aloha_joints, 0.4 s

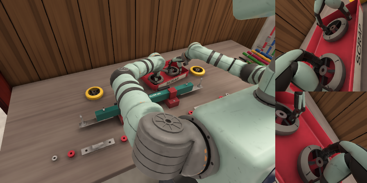R joints 51 43 -34 77 69 -69 29, 637 -236 36, 2 -1 -100, 94 34 1, 69, tips 13 -1 104, 18 80 106, 3 81 105. L joints 86 16 -82 60 73 -54 58, 605 -81 35, 0 0 -100, -86 50 0, 67, tips 12 0 105, 17 -79 105, 4 -80 105. Torso joints 241. Base. Camera -55 344 636, 67 -31 -67, -41 -91 1
[1.495, 0.284, -1.429, 1.043, 1.275, -0.939, 1.009, 0.83, 0.012, 0.000, 0.105, 0.017, -0.079, 0.105, 0.004, -0.080, 0.105, 0.895, 0.748, -0.595, 1.341, 1.204, -1.210, 0.514, 0.85, 0.013, -0.001, 0.104, 0.018, 0.080, 0.106, 0.003, 0.081, 0.105, 0.241, 0.000, 0.000, 0.000]

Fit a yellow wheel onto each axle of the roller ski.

[1.561, 0.367, -1.436, 1.152, 1.338, -1.000, 1.069, 0.85, 0.012, 0.002, 0.105, 0.018, -0.080, 0.105, 0.003, -0.081, 0.105, 0.919, 0.807, -0.574, 1.431, 1.232, -1.332, 0.685, 0.85, 0.013, -0.001, 0.105, 0.018, 0.079, 0.106, 0.003, 0.080, 0.105, 0.240, 0.000, 0.000, 0.000]
